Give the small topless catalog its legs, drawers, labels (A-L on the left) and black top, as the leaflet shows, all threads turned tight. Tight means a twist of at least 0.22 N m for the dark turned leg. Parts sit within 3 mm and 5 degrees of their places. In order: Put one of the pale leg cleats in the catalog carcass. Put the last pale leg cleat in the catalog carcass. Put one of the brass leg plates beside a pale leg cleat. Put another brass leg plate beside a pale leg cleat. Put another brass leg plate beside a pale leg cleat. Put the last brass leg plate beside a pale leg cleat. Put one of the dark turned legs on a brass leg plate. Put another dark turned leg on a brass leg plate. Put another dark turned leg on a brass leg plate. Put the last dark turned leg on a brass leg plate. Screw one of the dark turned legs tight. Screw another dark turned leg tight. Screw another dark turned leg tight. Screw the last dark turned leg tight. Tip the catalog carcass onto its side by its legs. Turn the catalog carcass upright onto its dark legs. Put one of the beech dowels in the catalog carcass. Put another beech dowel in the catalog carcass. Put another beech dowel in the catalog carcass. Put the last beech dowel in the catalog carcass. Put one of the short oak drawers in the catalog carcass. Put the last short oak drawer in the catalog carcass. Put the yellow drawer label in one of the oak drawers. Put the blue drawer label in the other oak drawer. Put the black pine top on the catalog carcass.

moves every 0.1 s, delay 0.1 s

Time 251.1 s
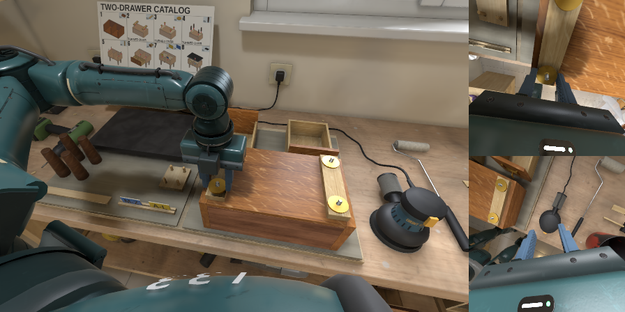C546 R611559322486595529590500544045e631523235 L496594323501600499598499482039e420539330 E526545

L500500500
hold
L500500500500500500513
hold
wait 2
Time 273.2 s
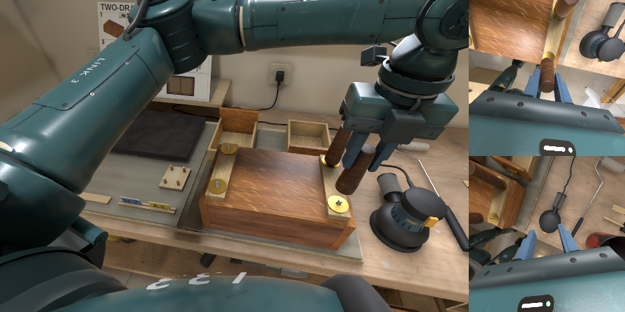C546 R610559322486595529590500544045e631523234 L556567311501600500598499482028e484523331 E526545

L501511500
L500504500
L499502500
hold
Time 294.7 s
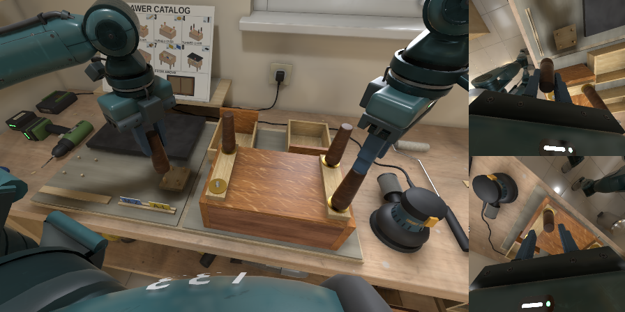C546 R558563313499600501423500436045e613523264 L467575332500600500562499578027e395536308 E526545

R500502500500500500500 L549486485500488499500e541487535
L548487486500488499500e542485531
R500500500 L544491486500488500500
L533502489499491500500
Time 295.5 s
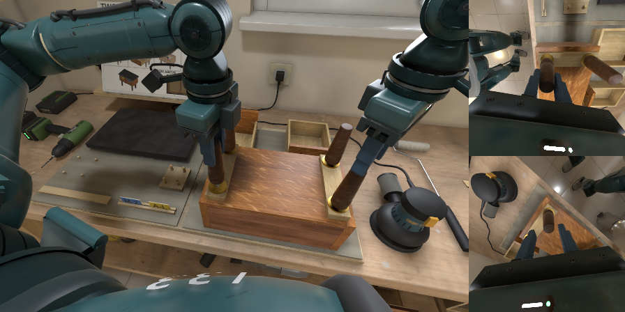C546 R558564313499600502423500436045e614523264 L496573323501600500541500591027e421530329 E526545

L500502500
hold
hold
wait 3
R499510500 L500501501
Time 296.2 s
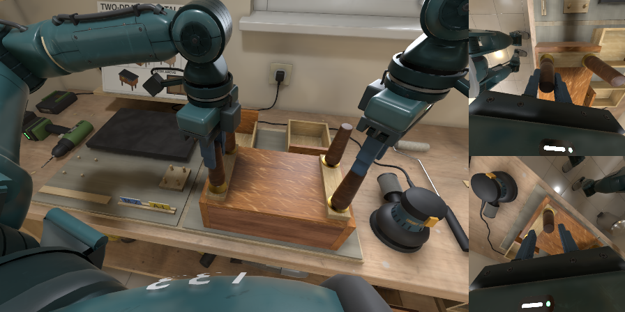C546 R558564313499600502423500436045e614523264 L496574323501600500541500591027e421531329 E526545

R498520500 L499503501
R498526500500500501500 L499505501
R498526500 L500505500
R498521500 L500505500
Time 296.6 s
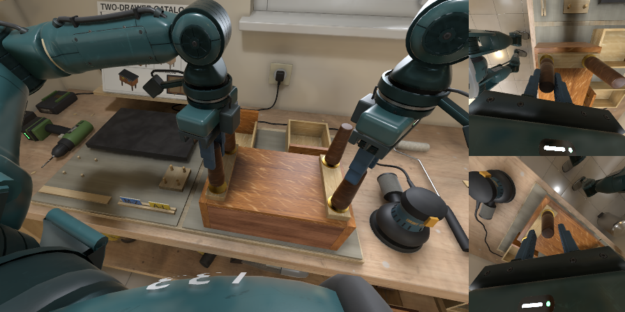C546 R557571313499600502423500436045e614527264 L495575323501600500541500591027e421531329 E526545

R499515500 L500506500
R500508500 L500506500
L500504500
L500502500500500501500
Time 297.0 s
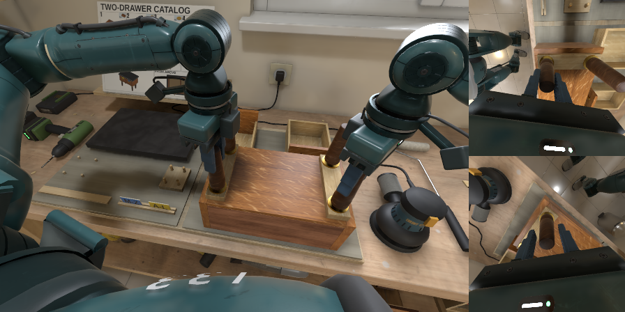C546 R557577313498600502423500436045e615531264 L496577323501600500541500591027e420532329 E526545

hold
hold
R500500500500511500460e500495499 L499501500500511500500
R500500500500524500460 L499502500500524500500
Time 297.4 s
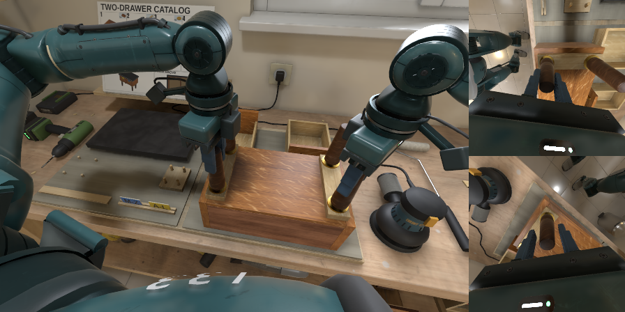C546 R557578313498600502422500437044e615531265 L496578323501600500542500591027e421532330 E526545

R500500500500540500460 L499502500500540500500
R500500500500553500500 L499502500500553500500e501501500
R500500501500559500500 L499502500500560500500
R500500501500561500500e500494499 L499502500500562500500
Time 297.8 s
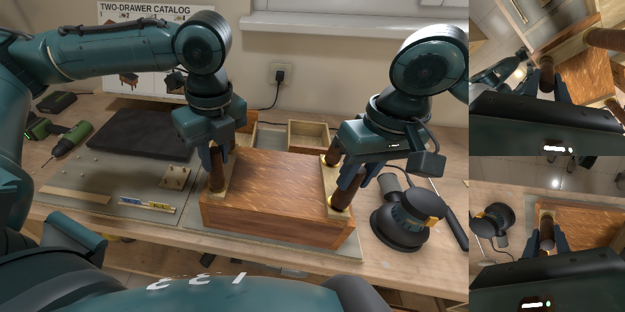C546 R556578313498600502400498496027e615529264 L496577323501600500588499548027e421533330 E526545

R501500501500561500500 L499502500500562500500
R501500501500561500500 L499502500500561500500
R501500501500561500500e500492498 L499502500500561500500
R502500501500561500500 L499502500500561500500e500503500
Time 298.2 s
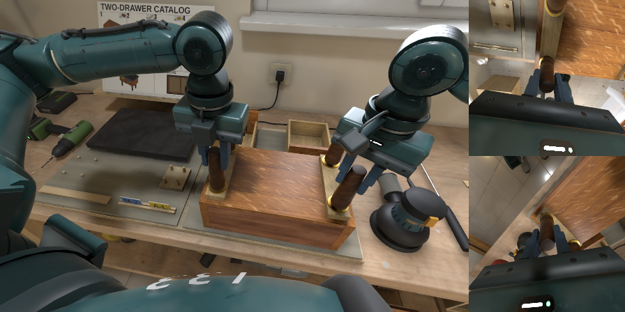C546 R556578313498600502434497575027e615527264 L496578323501600500593499462027e421534330 E526545

R502500500500561500500 L499502500500562500500
R502500500500561500500 L499502500500562500500
R502500500499561500500 L499502500500561500500e499502499
R502500499499561500500e499494498 L499502500500561501500
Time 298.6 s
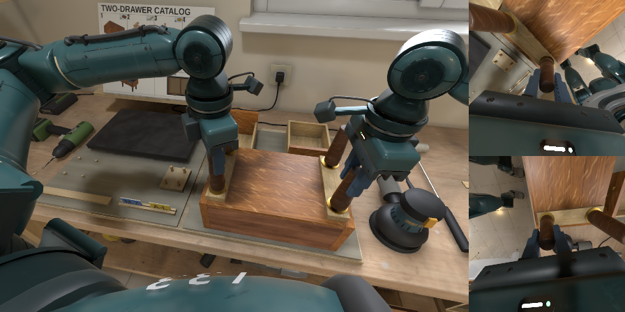C546 R556578314498600503516498599027e614525264 L496578323501600500529500404027e421537330 E526545

R502500499499561500500 L499502501500561501500
R502500499498561500500 L499502501500561500500
R502500498498561500500e499493499 L499502501500561500500
R502500498498561500500 L499502501500561500500
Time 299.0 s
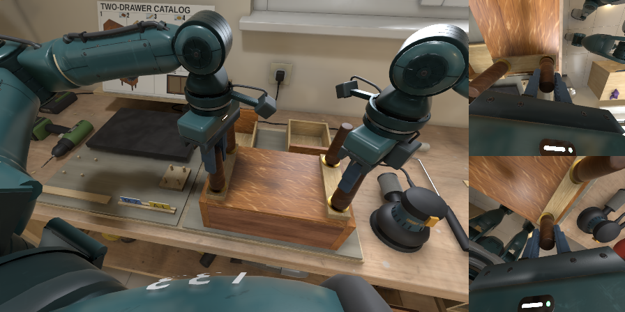C546 R556577314498600503587500549027e614522263 L496577323502600500444501417027e422537330 E526545

R502500498498560500500e499491498 L499502501500562500500
R501500498499560500500 L499502501500562500500
R501500498499561500500 L499502501500561500500e500501500
R501500498499561501500 L499502501501561500500
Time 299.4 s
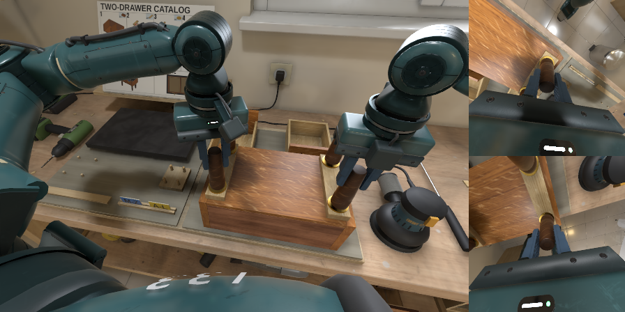C546 R556577314499600503593502464027e613518263 L496578323501600499400501491027e422538330 E526545

R500500498499561501500e498490498 L499502501500561500500
R500500498499561500500 L499502501500561500500
R500500498499560500500 L499502501500561500500
R500500499499559500500e497489498 L500502501500560500500
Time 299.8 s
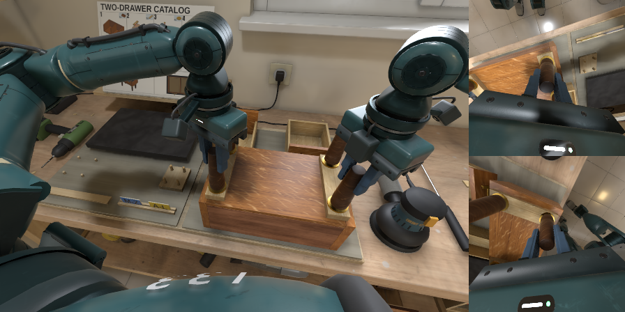C546 R557578314498600502530503405027e612515262 L496578323501600499430501572027e422539331 E526545

R500500499499551500500 L500502501500551499500
R500500499499539500500 L500502501500540499500
R500500499499522500500 L500502500500523500500
R500500499499508500500 L500502500500509500500
